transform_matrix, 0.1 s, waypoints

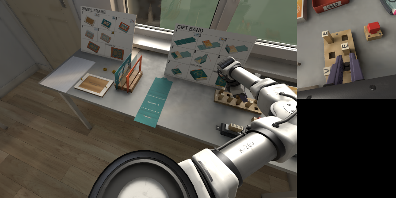R 625 -535 66, -31 -62 -72, -90 44 1, 15. Base. Camera 245 -7 616, 61 -6 -79, -9 -100 0
matrix: -0.313 -0.898 -0.310 0.625 -0.648 0.441 -0.621 -0.535 0.694 0.006 -0.720 0.066; gripper: 0.015
base: 0.000 0.000 0.000

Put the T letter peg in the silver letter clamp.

matrix: -0.314 -0.898 -0.310 0.591 -0.649 0.441 -0.620 -0.523 0.693 0.006 -0.720 0.108; gripper: 0.000
base: 0.000 -0.001 0.000
